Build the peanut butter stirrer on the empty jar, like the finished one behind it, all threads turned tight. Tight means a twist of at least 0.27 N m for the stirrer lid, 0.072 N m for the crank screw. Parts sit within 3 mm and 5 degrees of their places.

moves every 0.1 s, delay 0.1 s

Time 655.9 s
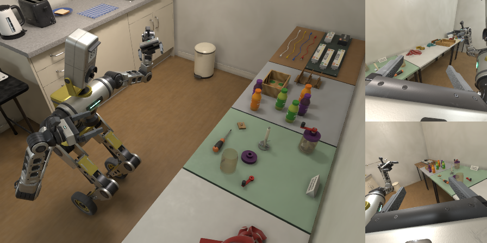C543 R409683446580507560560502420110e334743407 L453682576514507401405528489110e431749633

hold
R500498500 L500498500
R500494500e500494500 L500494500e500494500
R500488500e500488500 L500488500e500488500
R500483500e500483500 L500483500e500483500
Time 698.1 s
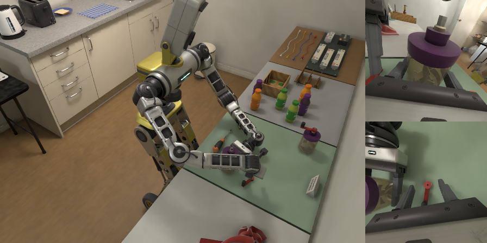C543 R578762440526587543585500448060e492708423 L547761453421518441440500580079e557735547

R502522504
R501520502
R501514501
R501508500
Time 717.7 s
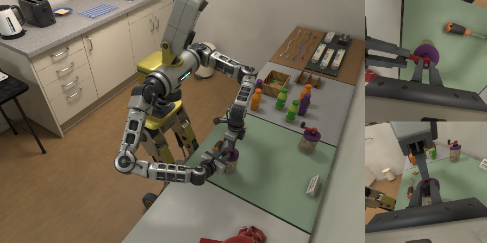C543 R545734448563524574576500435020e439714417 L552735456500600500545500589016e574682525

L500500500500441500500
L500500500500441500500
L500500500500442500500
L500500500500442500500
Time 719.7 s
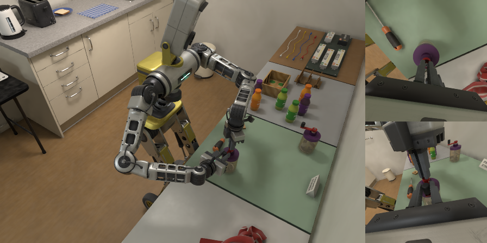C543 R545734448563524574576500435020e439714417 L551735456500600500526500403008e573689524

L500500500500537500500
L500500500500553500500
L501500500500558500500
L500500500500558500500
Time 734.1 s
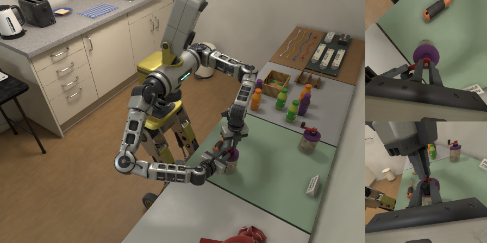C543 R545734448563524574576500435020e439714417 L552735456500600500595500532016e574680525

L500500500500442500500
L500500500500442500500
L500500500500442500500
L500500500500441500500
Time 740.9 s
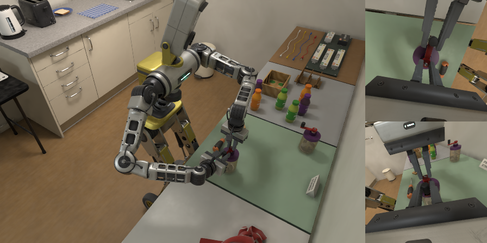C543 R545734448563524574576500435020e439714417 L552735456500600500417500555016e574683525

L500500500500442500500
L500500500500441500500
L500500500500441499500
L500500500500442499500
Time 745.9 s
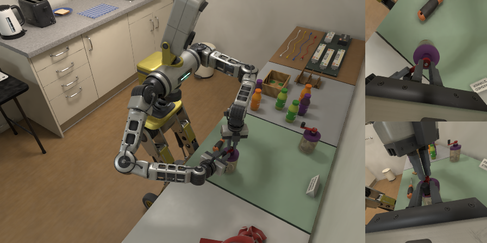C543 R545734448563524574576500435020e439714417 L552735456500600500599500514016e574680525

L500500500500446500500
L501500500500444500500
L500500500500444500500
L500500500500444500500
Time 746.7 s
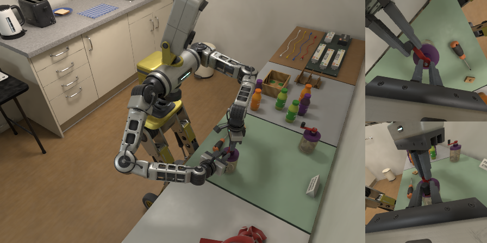C543 R545734448563524574576500435020e439714417 L552735456500600500486500599016e574682525

L500500500500444500500
L500500500500444500500
L499500500500444500500
L499500500500444500500
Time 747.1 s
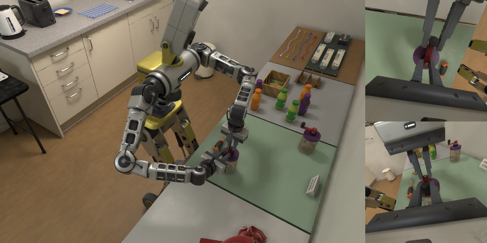C543 R545734448563524574576500435020e439713417 L552735456500600500411500545016e574683524

L500500500500444500500
L500500500500444500500
L500500500500443499500
L500500500500447499484
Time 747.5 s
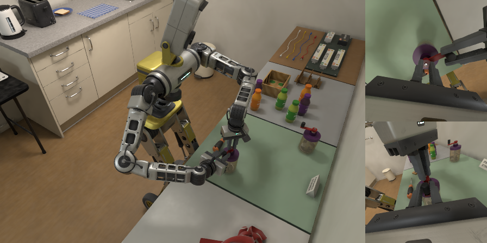C543 R545734448563524574576500435020e439713417 L552735456500600500404500472016e574684525

L500500500500468500500
L500500501500489500500
hold
L500500500500504500500
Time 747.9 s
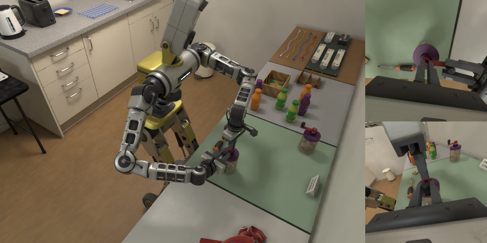C543 R545734448563525574576500435020e439713417 L551735456500600500430500429008e574684525

L500500500500524500500
L500500500500545500500e500502500
L500500500500555500500
L500500500500556500500
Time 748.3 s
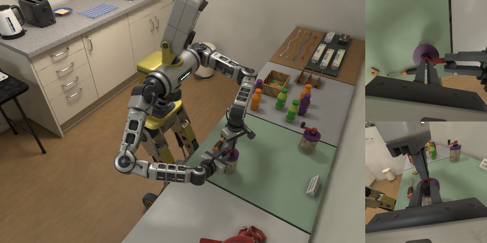C543 R545734448563524574576500435020e439714417 L551735456500600500409500458008e574684525

L500500500500556500500
L501500500500556500500
L501500500500556500500
L500500500500556500500
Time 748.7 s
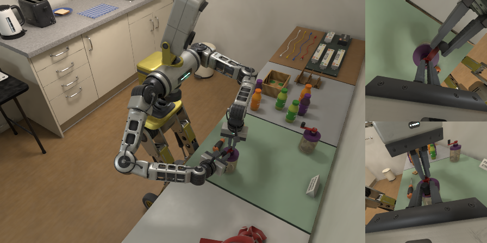C543 R545734448563524574576500435020e439714417 L552735456500600500409500541008e574683525

L500500500500557500500
L500500500500557500500
L500500500500556500500
L500500500500556500500
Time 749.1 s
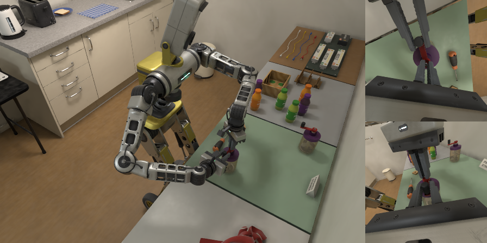C543 R545734448563524574576500435020e439714417 L552735456500600500472500596008e574682525

L500500499500556500500
L500500499500556500500
L500500500500557500500
L499500500500557500500
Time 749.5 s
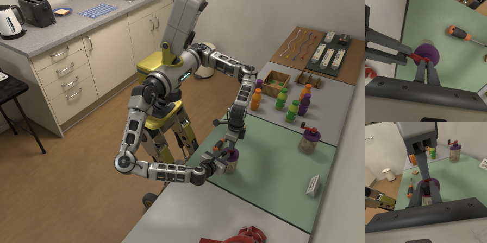C543 R545734448563524574576500435020e439714417 L552735456500600500554500584008e574681525

L499500500500557500500
L499500500500553500500
L499500500500533500500
hold
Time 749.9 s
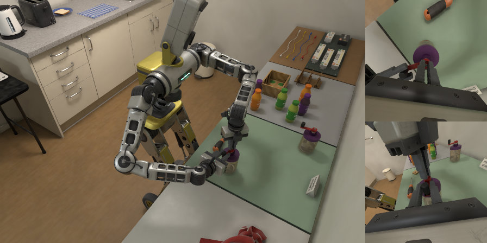C543 R545734448563525574576500435020e439714417 L552735456500600500599500516008e575680525

hold
hold
L499500500500500500523
hold
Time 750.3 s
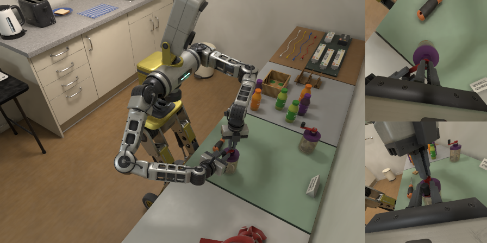C543 R545734448563525574576500435020e439714417 L552735456500600500600500507008e574680525

hold
hold
L501497500
L500492501500498501500
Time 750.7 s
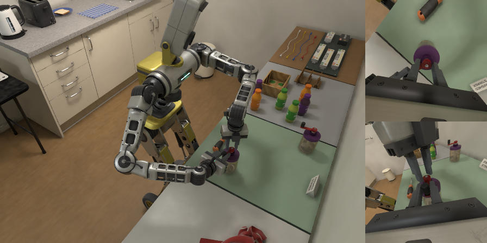C543 R545734448563524574576500435020e439714417 L551735456500600500600500506031e574680525

L499489504499491502500
L498489509497481502500
L496495515496471504539
L495506520495461507500
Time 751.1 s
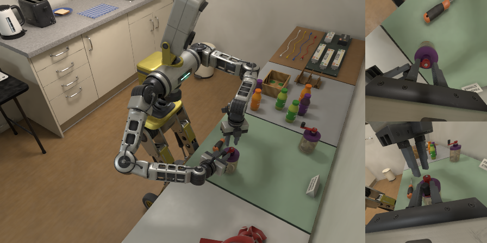C543 R545734448563524574576500435020e439714417 L551731459498600496596503527034e577678527

L494514522495455509500e517521531
L494517522496454510500e514522530
L494519522498454512500
L494519523498453513500
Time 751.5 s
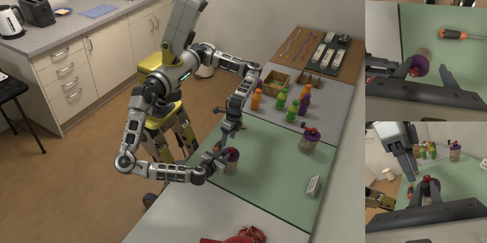C543 R545734448563524574576500435020e439714417 L548737468490598485557518580070e584685540

L494518523499454514500
L493518523500455516500
L493518522501455517500
L494518523502455518500
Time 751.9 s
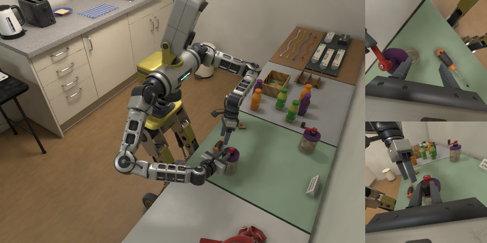C543 R545734448563524574576500435020e439714417 L545745479482595474488524596070e587695555

L494518522502457519500
L494517521503460519500
L496514517503467517500
L497510512502477512500
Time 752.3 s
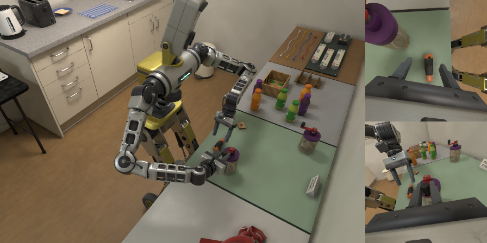C543 R545734448563524574576500435020e439714417 L543753488475590464428508569070e586705572

L498505507501487507500
hold
L500501500
hold
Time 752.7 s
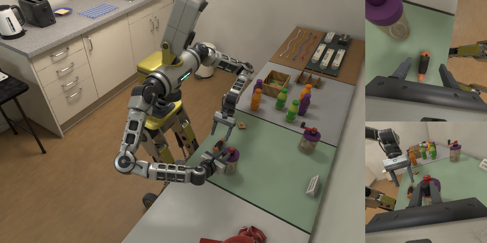C543 R545734448563524574576500435020e439714417 L542755491474588461417500556070e584708579

hold
hold
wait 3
L500503500504500498500
L500508500508500495500
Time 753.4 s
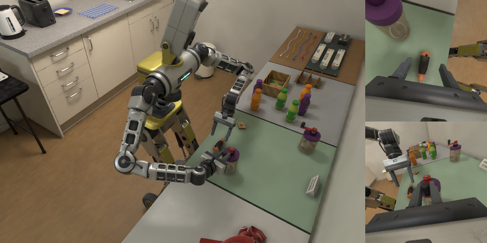C543 R545734448563525574576500435020e439714417 L542755491475589463417500556070e584708578

L501514500514500491500
L501519501519500487500
L502523501520499486500
L502524501518499487500
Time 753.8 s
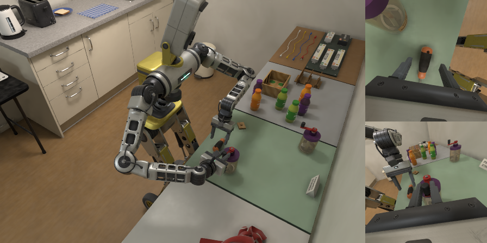C543 R545734448563525574576500435020e439714417 L542762491488598483417500556070e584708566

L501522500512500491500
L500520500507500495500
L500515501
L500509500
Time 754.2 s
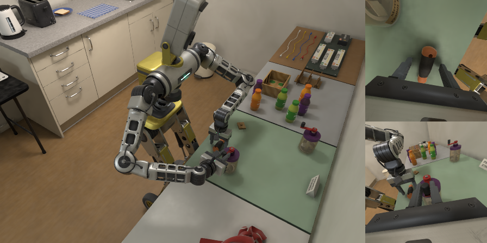C543 R545734448563525574576500435020e439714417 L543772491500600500417500556070e581710553

L500504500
L500501500500500500460
L500500500500500500460
L500500500500500500460
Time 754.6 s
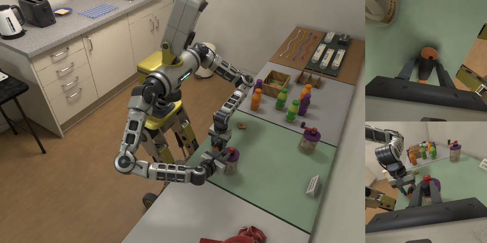C543 R545734448563525574576500435020e439714417 L543773491500600500417500556040e580711553

L500500500500500500467
hold
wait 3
L500494500
L500486500
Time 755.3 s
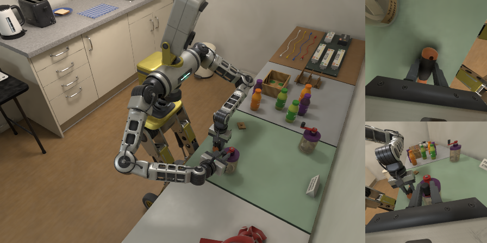C543 R545734448563524574576500435020e439714417 L543773491500600500417500556033e580711552

L500474500
L500464499499500501500
L501458495496499501500
L502454491491498502500
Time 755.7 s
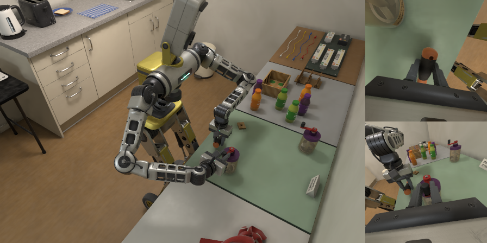C543 R545734448563524574576500435020e439714417 L543763491500600499417500556033e582707552

L503451483484496504500
L504450476477494506500
L504448469470492508500
L505446465466491510500
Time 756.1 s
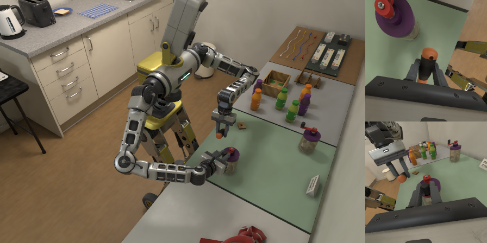C543 R545734448563524574576500435020e439714417 L544741484495597475413508549033e586701557

L506445464464492512500
L507444465464493514500
L507443466464493515500
L507442467465494515500
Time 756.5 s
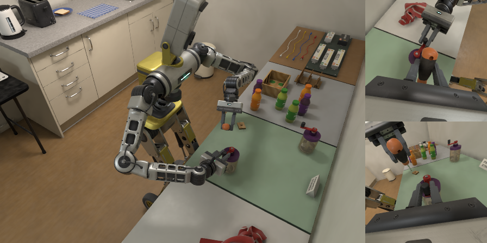C543 R545734448563524574576500435020e439714417 L547717468485568428406513532033e586704568

L506447469466496515500
L506456473469497514500e486526497
L505474481477498510500
L503491489485499507500
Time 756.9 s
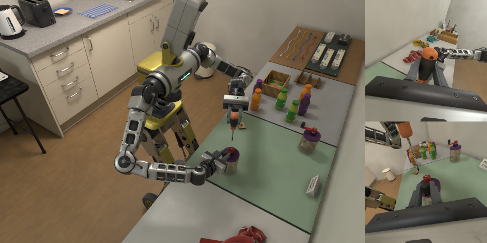C543 R545734448563524574576500435020e439714417 L550694455481521404402504520033e581714569

L501502495492500504500
L500506498
L500504499
L500502500
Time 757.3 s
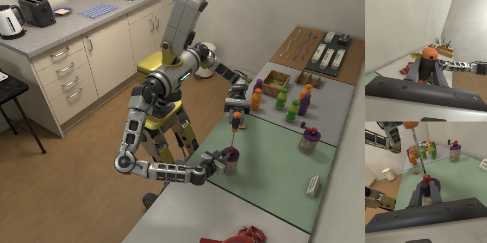C543 R545734448563525574576500435020e439714417 L550692452480505402402500520033e578720569

hold
hold
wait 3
L500501500
L501503500
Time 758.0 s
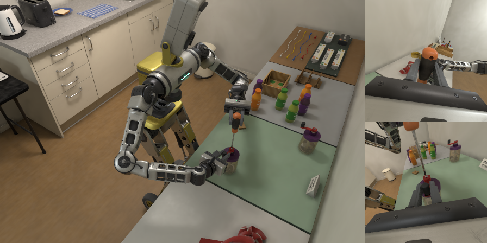C543 R545734448563524574576500435020e439714417 L550693452480506402402500520033e578720569

L503505503
L504505505
L502504504
L500503501
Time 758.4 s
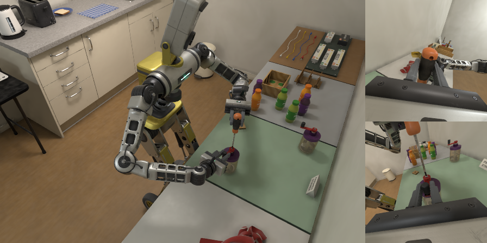C543 R545734448563524574576500435020e439714417 L552695453480505402402500520033e578720572

hold
hold
L501502500
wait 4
L499502499501504499500
